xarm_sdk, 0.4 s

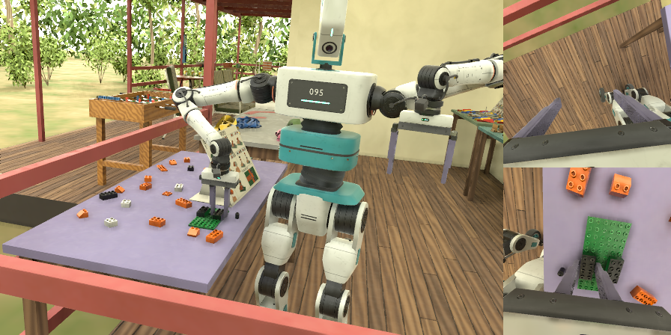R 229 -299 26, -11 -3 -99, 22 -98 1, 39. L 328 362 325, 0 0 -100, 0 -100 0, 128. Base. Camera 1544 430 618, -88 -41 -26, -44 90 7
right.set_servo_cartesian([229.0, -299.2, 25.6, 179.6, 6.8, 12.8])
right.set_gripper_position(257)
left.set_servo_cartesian([328.4, 362.1, 325.4, -180.0, 0.0, 0.0])
left.set_gripper_position(850)
base.move(0.0, 0.0, 0.0)

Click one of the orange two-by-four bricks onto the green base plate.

right.set_servo_cartesian([230.2, -298.9, 40.6, 179.7, 6.6, 13.3])
right.set_gripper_position(302)
left.set_servo_cartesian([328.4, 362.0, 325.2, -180.0, 0.0, 0.0])
base.move(0.0, 0.1, 0.0)
